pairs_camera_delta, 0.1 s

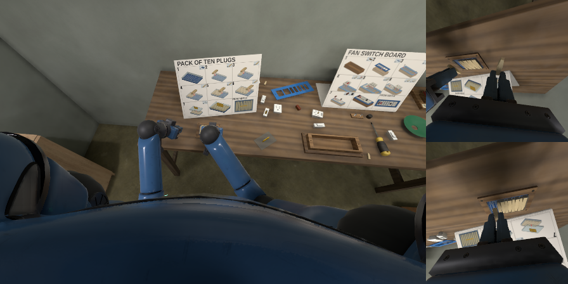R 1 -57 840, 6 -14 99, -100 -9 5, 8. L -168 -63 803, 28 -10 96, -87 -44 21, 8. Base. Camera 789, 0 -44 -90

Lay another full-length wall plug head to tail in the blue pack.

R: position x=+4 y=-9 z=+16 rotation rx=-7.5 ry=-0.7 rz=-0.2 grip=-1 | L: position x=+0 y=+0 z=+0 grip=-1 | base forward=+0 left=+0 turn_left=+0.0
